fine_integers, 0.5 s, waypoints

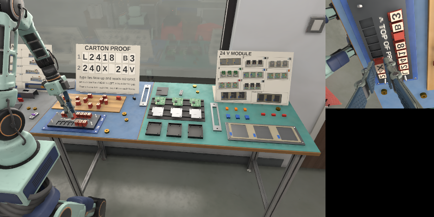R 380 -15 77, -11 -24 -96, 99 -1 -12, 20. Base. Camera -456 -591 746, 80 10 -59, 11 -99 -2
37971,-1467,7671,21378,21486,-3827,2007,0,0,0

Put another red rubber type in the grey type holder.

37101,-856,6971,21416,21475,-4109,1060,4,-15,-1
